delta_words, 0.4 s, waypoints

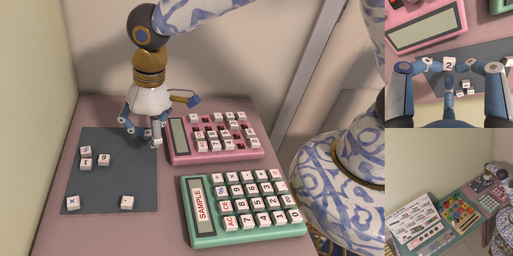R -48 452 463, 0 100 0, -60 0 -80, 22, tips 0 -20 133, 16 11 133, -15 9 131. Base. Camera 505, 7 67 74, 99 -11 0

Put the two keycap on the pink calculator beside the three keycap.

R right 51 up 13 away 11 cw 39 close 15t500503499i498497498m500500500 B500500500
